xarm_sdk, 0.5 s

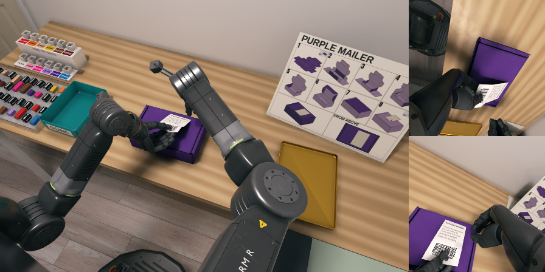R 568 66 149, -15 15 -98, 99 4 -15, 5, tips 14 37 125, 21 57 125, 4 57 125, -12 58 122, -27 60 109. L 490 106 116, 85 -36 -39, 37 -10 92, 0, tips 15 -42 124, 21 -53 125, 4 -51 125, -12 -47 122, -28 -49 110. Base. Camera 145 -217 754, 49 27 -83, 51 -86 2
right.set_servo_cartesian([567.6, 65.6, 149.1, -171.5, -8.9, 90.8])
right.set_gripper_position(42)
right.move_thumb(14.5, 37.0, 124.7)
right.move_index(20.8, 56.5, 125.3)
right.move_middle(4.2, 56.9, 125.3)
right.move_ring(-12.3, 57.7, 121.8)
right.move_little(-27.2, 59.8, 109.3)
left.set_servo_cartesian([490.2, 105.6, 115.9, 112.7, 2.6, 68.3])
left.set_gripper_position(0)
left.move_thumb(15.1, -41.7, 124.0)
left.move_index(20.9, -52.8, 125.0)
left.move_middle(3.8, -50.7, 125.3)
left.move_ring(-12.5, -47.4, 122.0)
left.move_little(-27.9, -49.2, 109.5)
base.move(0.0, 0.0, 0.0)

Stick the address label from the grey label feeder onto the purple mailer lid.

right.set_servo_cartesian([567.6, 62.9, 149.1, -171.7, -9.1, 90.8])
right.set_gripper_position(45)
right.move_thumb(14.6, 36.8, 124.8)
right.move_index(20.8, 56.7, 125.4)
right.move_middle(4.2, 56.7, 125.8)
right.move_ring(-12.4, 57.6, 121.8)
right.move_little(-27.2, 59.7, 109.3)
left.set_servo_cartesian([490.4, 103.0, 116.7, 112.7, 2.5, 68.2])
left.move_thumb(14.5, -57.7, 117.7)
left.move_index(20.4, -43.7, 120.5)
left.move_middle(4.4, -43.7, 121.8)
left.move_ring(-12.5, -47.3, 122.1)
left.move_little(-27.7, -49.9, 109.5)
